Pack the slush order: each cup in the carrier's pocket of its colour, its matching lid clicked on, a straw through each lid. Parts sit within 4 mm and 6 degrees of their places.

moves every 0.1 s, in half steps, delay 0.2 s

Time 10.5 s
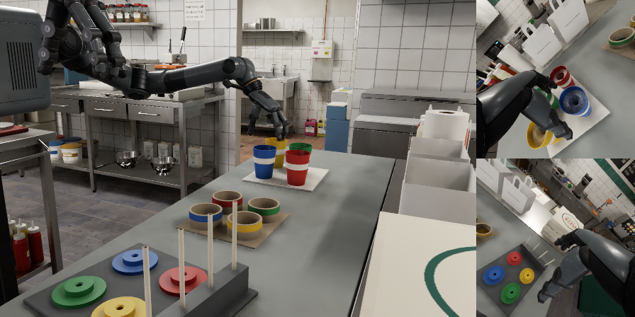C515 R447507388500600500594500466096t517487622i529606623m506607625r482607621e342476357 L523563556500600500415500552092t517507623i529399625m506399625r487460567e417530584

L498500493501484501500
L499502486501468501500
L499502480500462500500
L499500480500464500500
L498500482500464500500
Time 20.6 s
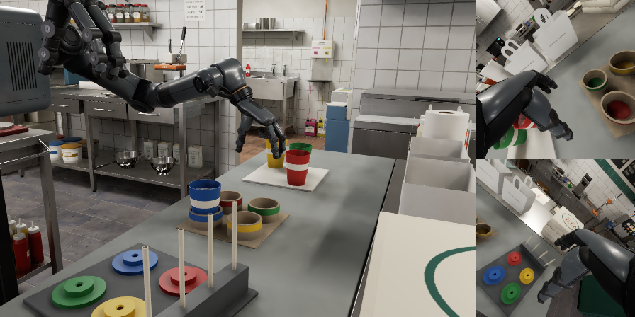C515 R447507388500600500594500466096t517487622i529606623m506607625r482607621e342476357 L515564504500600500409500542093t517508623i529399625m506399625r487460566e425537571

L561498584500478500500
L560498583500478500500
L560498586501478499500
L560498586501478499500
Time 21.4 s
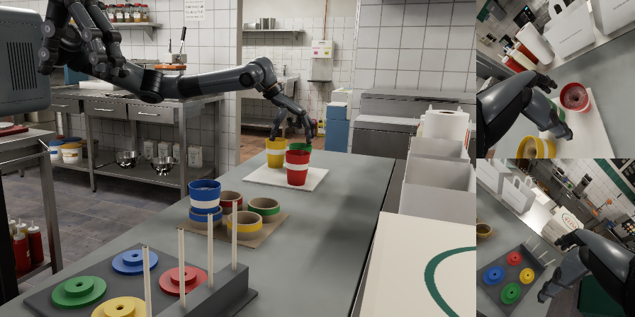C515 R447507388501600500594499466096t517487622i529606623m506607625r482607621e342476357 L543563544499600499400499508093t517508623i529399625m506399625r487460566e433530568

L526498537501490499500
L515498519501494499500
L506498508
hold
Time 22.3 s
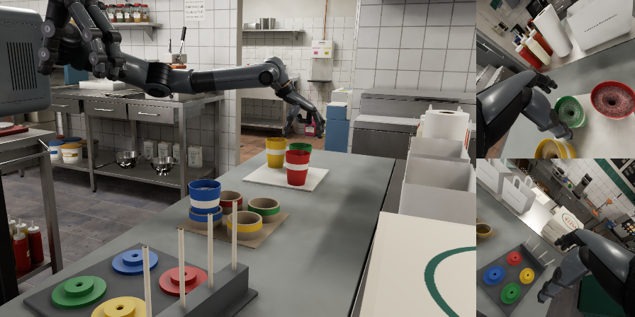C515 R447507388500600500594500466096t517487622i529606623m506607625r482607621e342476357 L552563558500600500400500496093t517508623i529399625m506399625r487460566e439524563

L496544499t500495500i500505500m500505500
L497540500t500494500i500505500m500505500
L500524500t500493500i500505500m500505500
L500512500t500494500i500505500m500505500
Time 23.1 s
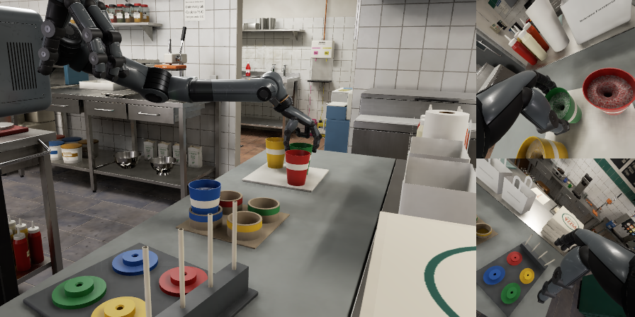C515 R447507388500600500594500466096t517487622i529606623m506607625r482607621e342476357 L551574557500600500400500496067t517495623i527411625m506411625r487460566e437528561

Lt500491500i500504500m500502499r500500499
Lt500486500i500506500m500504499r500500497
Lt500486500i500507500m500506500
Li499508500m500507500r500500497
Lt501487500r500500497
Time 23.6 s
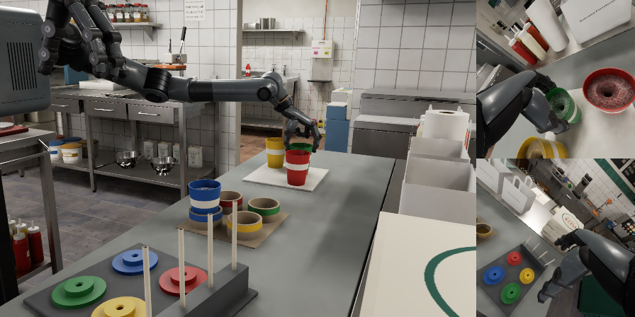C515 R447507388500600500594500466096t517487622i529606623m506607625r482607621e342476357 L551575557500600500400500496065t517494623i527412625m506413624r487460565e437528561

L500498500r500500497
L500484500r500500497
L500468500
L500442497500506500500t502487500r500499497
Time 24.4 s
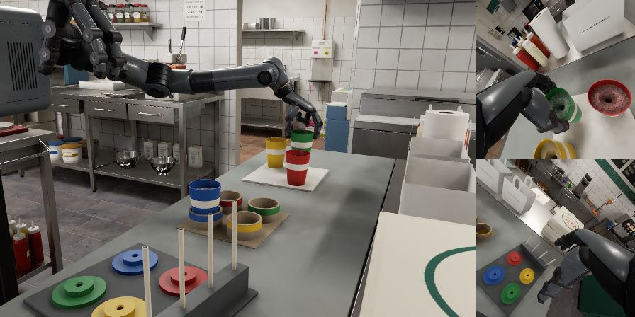C515 R447507388500600500594500466096t517487622i529606623m506607625r482607621e342476357 L551561556500600500400500502064t517494624i527413625m506413625r487459558e438525564

L487406446500520500500
L484430424500520500500
L479458406500518500500
L476488395499518501500
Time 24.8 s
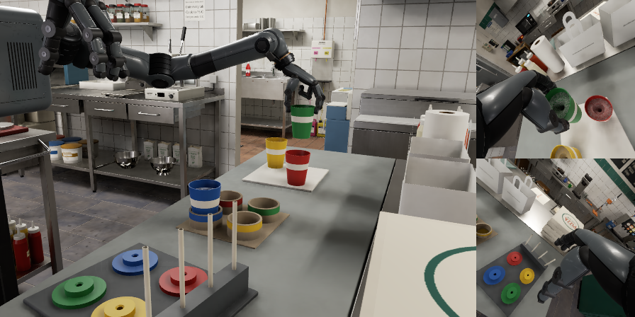C515 R447507388500600500594500466096t517487622i529606623m506607625r482607621e342476357 L549540547500600500401500515064t517494624i527413625m506413625r487458557e440518565

L474508394499518501500
L470516395500518500500
L466516397500518500500
L460518397499518501500
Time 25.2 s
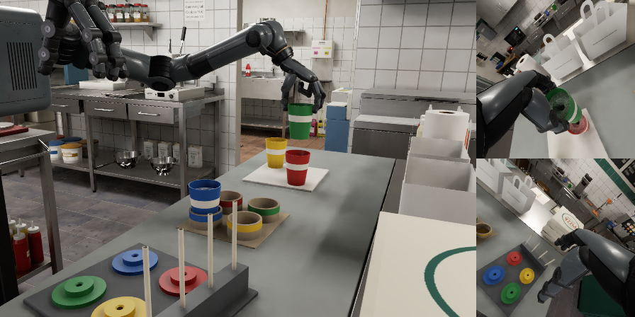C515 R447507388500600500594500466096t517487622i529606623m506607625r482607621e342476357 L544539525500600500404500529064t517494624i527413625m506413625r487458557e441519561

L456518399499520501500
L452516401500518500500
L449516404500518500500e498518485
L445516405499518499500
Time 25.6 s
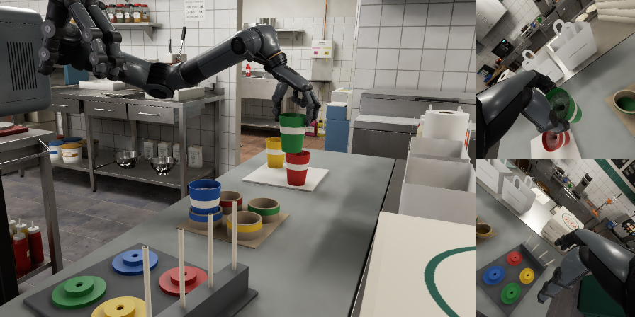C515 R447507388500600500594500466096t517487622i529606623m506607625r482607621e342476357 L537542505500600500408500540064t517494624i527413625m506413625r487458557e441525557

L445514408497518500500
L448514417499518501500
L456512429500514500500
L469508448500510500500
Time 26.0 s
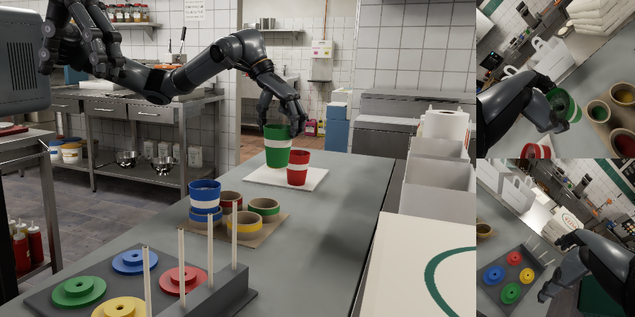C515 R447507388500600500594500466096t517487622i529606623m506607625r482607621e342476357 L524546482500600500415500553064t517494624i527413625m506413625r487458557e441529553

L480504466500508500500
L489500485
L496500496
L500500500499500501500
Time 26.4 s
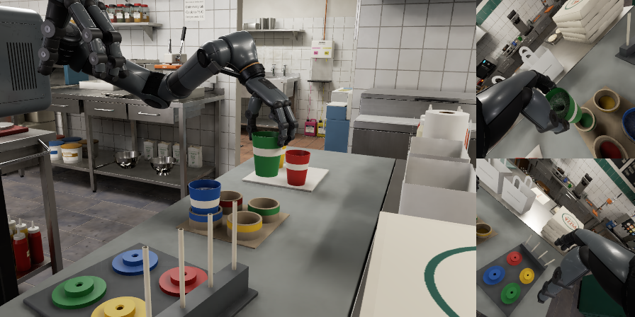C515 R447507388500600500594500466096t517487622i529606623m506607625r482607621e342476357 L518548472500600500420500560064t517494624i527413625m506413625r487458557e441531549

L500498500
hold
hold
hold
L497512503
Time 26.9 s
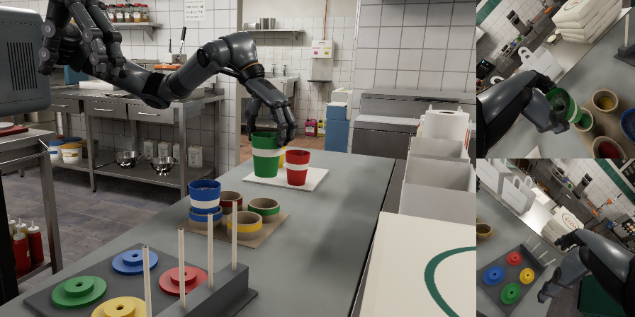C515 R447507388500600500594500466096t517487622i529606623m506607625r482607621e342476357 L518548472500600500420500560064t517494624i527413625m506413625r487458557e441531548

L496528504
L495550503
L496568502
L499580501t500487499r500499499
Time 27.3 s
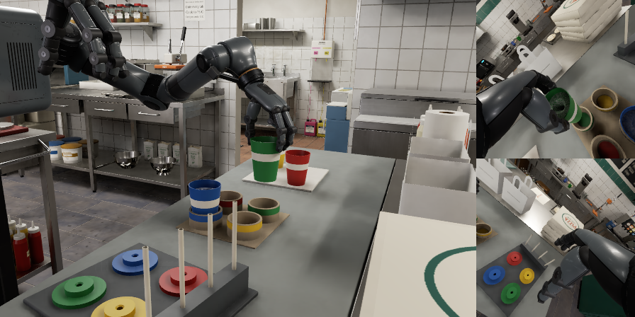C515 R447507388500600500594500466096t517487622i529606623m506607625r482607621e342476357 L518552472500600500420500560064t517494624i527413625m506413625r487458557e440533549

L500578500
L500564500
L499546501
L499530501
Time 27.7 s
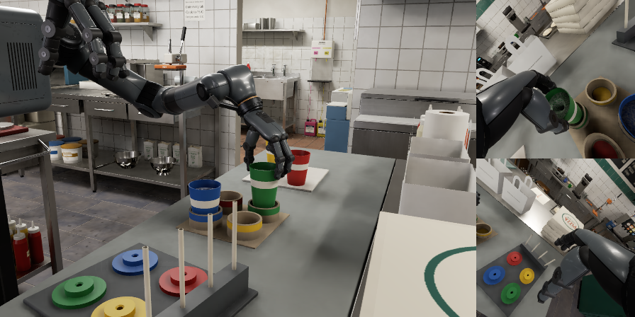C515 R447507388500600500594500466096t517487622i529606623m506607625r482607621e342476357 L517569472500600500420500560064t517494623i527413625m506413625r486457556e436538549

L499520499
hold
L499502501
hold
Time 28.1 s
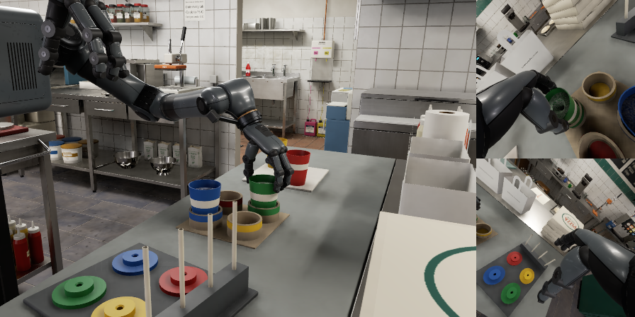C515 R447507388500600500594500466096t517487622i529606623m506607625r482607621e342476357 L517575472500600500420500560064t517494623i527413625m506413625r486457556e435541549

hold
L500500500t501490500i500505500m500505499
Lt500497500i500502500m500502500
Lt500501500i500499500m500499500
Lt500501500i500499500m500499500
Lt500501500i500498500m500498500
Lt500502500i500497500m500497500
Lt500506500i501494500m500494500r500501502
Lt500511500i501490500m500490500r500501505
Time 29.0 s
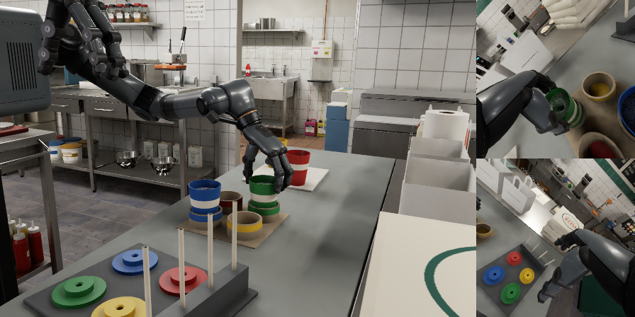C515 R447507388500600500594500466096t517487622i529606623m506607625r482607621e342476357 L517575472500600500420500560068t517496623i527411625m506411625r486457556e434541549

Lt500510500m500490500r500501505
Li501494500r500501505
Li500498500r500501505
Lr500501505
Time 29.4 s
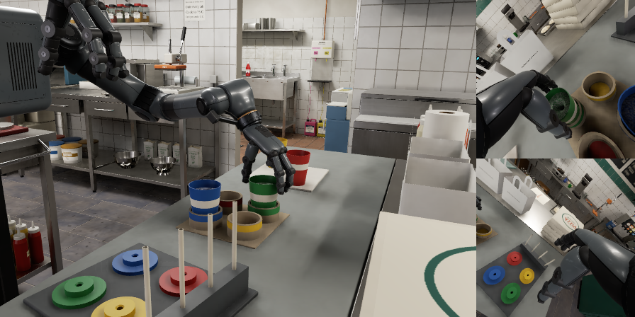C515 R447507388500600500594500466096t517487622i529606623m506607625r482607621e342476357 L517575472500600500420500560090t516507623i528401625m506400625r487458561e434541549

hold
L500498500
hold
L500496500
L499494501
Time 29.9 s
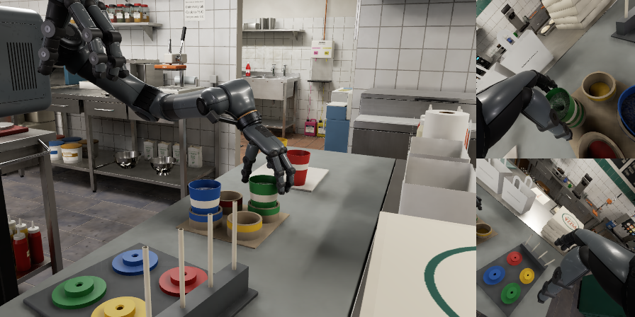C515 R447507388500600500594500466096t517487622i529606623m506607625r482607621e342476357 L517575472500600500420500560092t516508623i529399625m506399625r487459566e434541549

L499482501
L503472505
L513468525500496500500
L523476550500494500500
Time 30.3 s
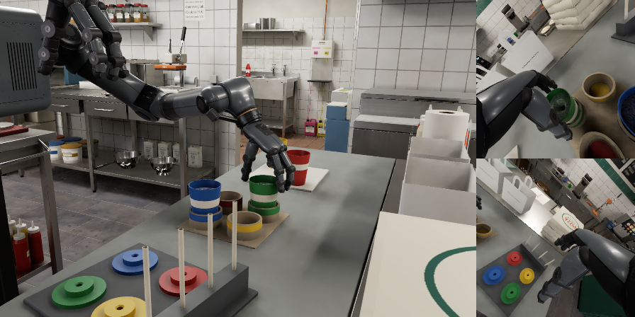C515 R447507388500600500594500466096t517487622i529606623m506607625r482607621e342476357 L517574472500600500420500560092t516508623i529399625m506399625r487459566e435541549

L535484574500490500500
L544488592500488500500e498480538
L547490601500486500500
L548490599500486500500
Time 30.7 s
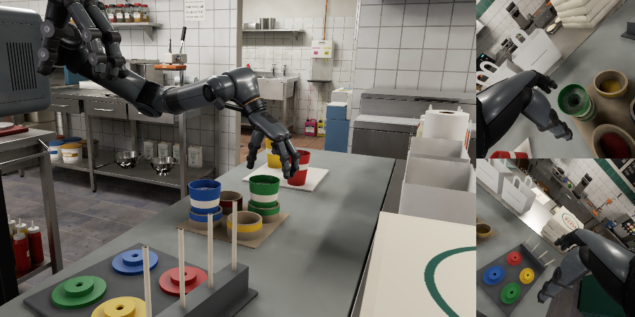C515 R447507388500600500594500466096t517487622i529606623m506607625r482607621e342476357 L521569479500600500418500557092t516508623i529399625m506399625r487459566e435538553

L547490598500486500500
L547490601501486499500
L547490598501486499500
L547490598500486500500
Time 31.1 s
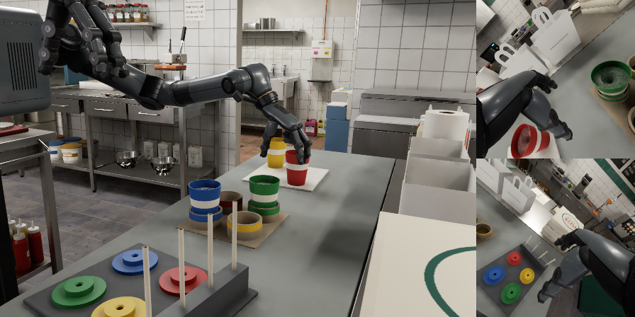C515 R447507388500600500594500466096t517487622i529606623m506607625r482607621e342476357 L531566501500600500412500548092t516508623i529399625m506399625r487459566e435534560

L543490590500486500500
L537492576500488500500
L526494555501492499500
L516494536501494499500
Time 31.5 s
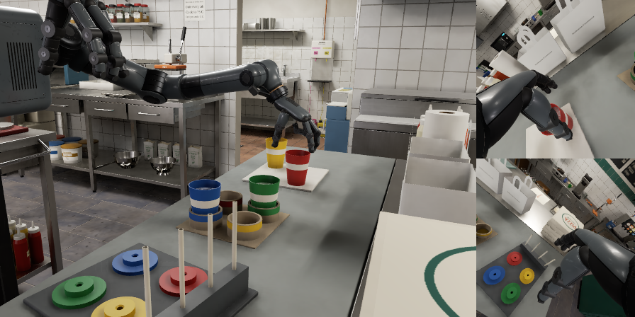C515 R447507388500600500594500466096t517487622i529606623m506607625r482607621e342476357 L542564525500600500407500538092t516508623i529399625m506399625r487459566e436529563

L507498517
hold
L500500500
hold
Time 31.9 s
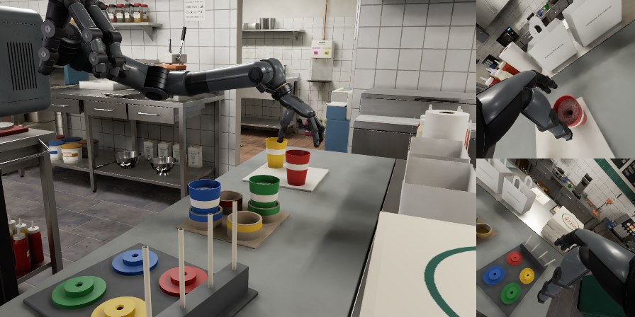C515 R447507388500600500594500466096t517487622i529606623m506607625r482607621e342476357 L546563533500600500406500533092t516508623i529399625m506399625r487459566e437527563

L500502500t500496500i500503500m500502500
L499512499t500493500i499505500m500505500
L499526499i500505500
L499538499t500495500i500505500m500505500
L500544500t500494500i500505500m500505500
L500538500t500493500i500505500m500505500
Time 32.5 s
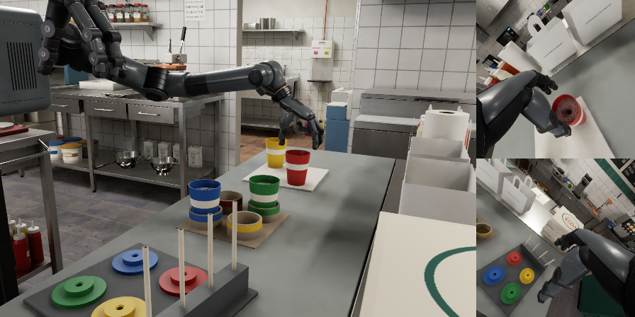C515 R447507388500600500594500466096t517487622i529606623m506607625r482607621e342476357 L546566533500600500406500533082t517502623i528404625m506403625r487459566e437528563

L499526499t500494500i500505500m500505500
L499512499t500499500i500505500m500505500
Li500505500m500505500
Li500500501m500505500
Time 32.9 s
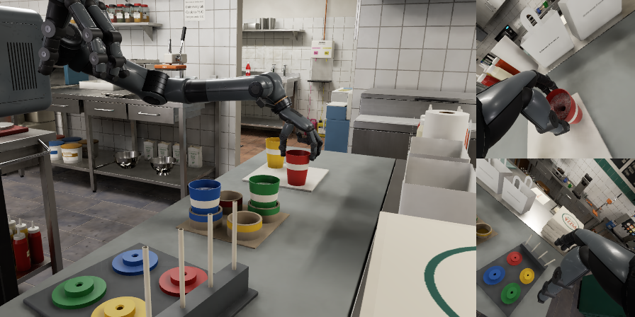C515 R447507388500600500594500466096t517487622i529606623m506607625r482607621e342476357 L546574533500600500406500533069t517495623i527410625m506409625r487459566e436531562

Li500499500m500505500
Lt500498500i500501500m500500499
Lt500493501i500503500m500501500r500500499
Lt501488500i500505500m500503499r500500497
Lt501487500i500506500m500506500
